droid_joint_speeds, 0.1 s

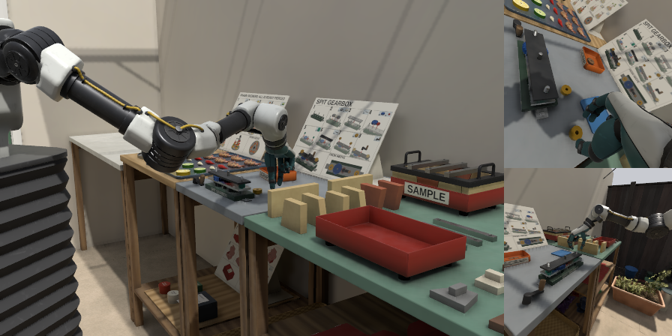R joints 22 49 77 57 -67 -19, 509 -539 58, 0 1 -100, 99 13 0, 39, tips 15 20 124, 24 74 125, 6 73 126, -10 40 66, -21 39 59. Torso joints 377. Base. Camera -783 -1009 386, 90 38 -20, 38 -92 -1

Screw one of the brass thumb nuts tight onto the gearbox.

[0.00, 0.00, 0.00, 0.00, 0.00, 0.00, 0.59, 0.000, 0.000, 0.000, 0.000, 0.000, 0.000, 0.000, 0.000, 0.000, 0.000, 0.000, 0.000, 0.000, 0.000, 0.000, 0.000, 0.000, 0.000, 0.00]
